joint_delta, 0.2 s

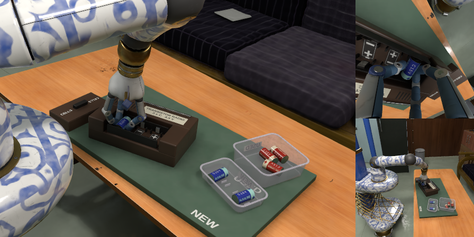R joints 7 76 56 98 -71 49 -47, 438 286 516, -8 12 -99, -58 80 15, 14, tips 0 -28 147, 6 6 143, -5 6 143. Torso joints 318. Base. Camera 29 -635 1164, 45 72 -53, 87 -48 10

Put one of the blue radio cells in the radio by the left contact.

R500505496499498497500486t500523491i484489488m516488488 T499 B500500500
